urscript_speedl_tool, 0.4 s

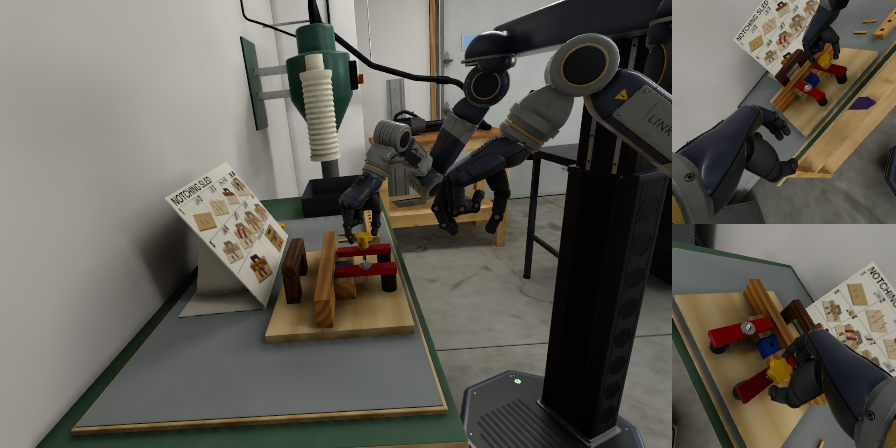R 30 298 752, 0 100 0, -87 0 -50, 31, tips 15 15 124, 15 78 126, 7 43 69, -9 40 61, -22 40 54. L 188 202 504, 0 100 0, 94 0 -34, 38, tips 15 -20 124, 24 -73 125, 7 -73 125, -10 -40 66, -21 -39 60. Base. Camera 417, -4 33 94, 99 11 0

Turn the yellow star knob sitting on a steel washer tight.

speedl(in_tool([0.002, -0.001, 0.001, -0.01, -0.01, -1.94]), a=5) # right
rq_move(171) # right
set_thumb([0.000, 0.000, 0.000]) # right
set_index([0.000, 0.000, 0.000]) # right
set_middle([-0.001, -0.001, 0.007]) # right
set_ring([0.000, -0.001, 0.004]) # right
set_little([0.000, 0.000, 0.009]) # right
speedl(in_tool([0.000, -0.001, 0.000, 0.00, 0.00, 0.00]), a=5) # left
rq_move(152) # left
set_thumb([0.000, 0.000, 0.000]) # left
set_index([0.000, 0.000, 0.000]) # left
set_middle([0.000, 0.000, 0.000]) # left
set_ring([0.000, 0.000, 0.000]) # left
set_little([0.000, 0.000, 0.000]) # left
set_base([0.000, 0.000, 0.000])
